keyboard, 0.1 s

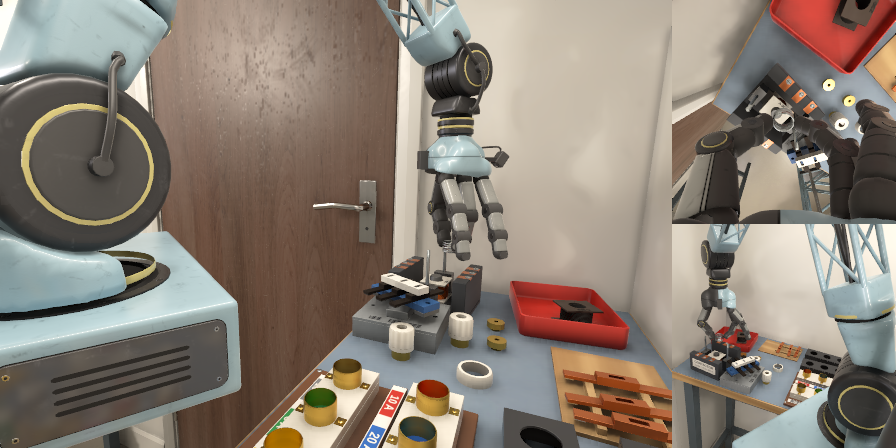R 205 133 646, 1 100 -2, 16 -2 -99, 26, tips 0 -26 176, 30 101 173, 0 23 178, -30 100 173. Camera 264, 0 17 99, 100 0 0

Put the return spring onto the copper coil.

> a6 f7 w2 q2 x15
